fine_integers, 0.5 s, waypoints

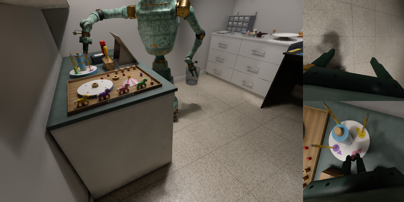R 518 -509 957, 36 -10 -93, -27 -96 0, 16. L -124 393 538, 8 46 -89, 84 45 31, 110. Base. Camera 1484 435 1233, -78 -30 -55, -32 95 -6
51819,-50927,95724,30020,-4107,5810,1612,-12431,39274,53816,-14206,-25362,-6750,11000,0,0,0

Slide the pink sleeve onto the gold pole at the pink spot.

51761,-51008,88488,30019,-4118,5845,1118,-12433,39280,53817,-14207,-25362,-6749,11000,-5,-6,0
